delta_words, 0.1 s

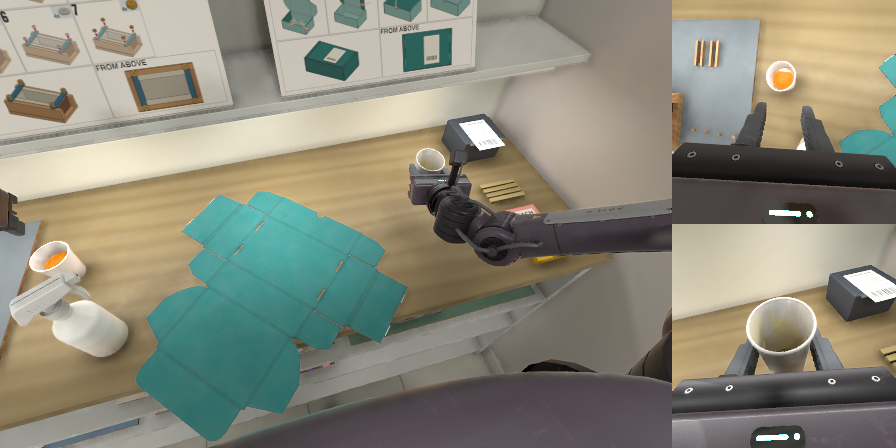R 204 522 531, -2 35 94, 100 0 2, 53. L -502 395 278, -35 87 34, 92 26 29, 39. Base. Head -16 54. Camera 653, 0 81 59, 100 0 0

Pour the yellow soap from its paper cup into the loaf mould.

R right 44 down 20 away 7 cw 5 close 1 L right 0 B500500500
